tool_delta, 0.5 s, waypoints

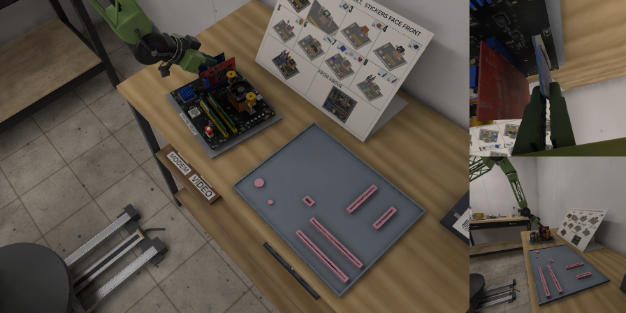R -117 781 813, 60 71 37, -53 1 85, 7. Base. Camera 850, -6 84 53, 100 8 0

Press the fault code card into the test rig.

R496500496500500500515 B500500500
